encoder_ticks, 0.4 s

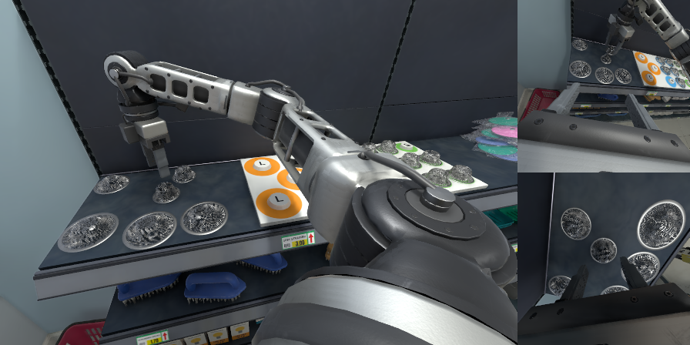R joints 92 47 -78 75 -92 104 -49, 522 -317 1107, 0 0 -100, -97 23 0, 58. L joints 96 44 -66 129 -93 59 38, 374 -5 1247, 38 -73 -57, -84 -53 12, 83. Torso joints 479. Base. Head -58 33. Camera 87 -75 1372, 45 -71 -54, -85 -53 0
3100,2587,1165,2900,999,3235,1485,58,3144,2552,1299,3514,990,2720,2479,83,479,0,0,2048,1389,2423

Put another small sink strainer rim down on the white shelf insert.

3068,2598,1159,2915,988,3201,1486,62,3144,2552,1299,3513,991,2720,2479,83,479,0,0,2048,1389,2423
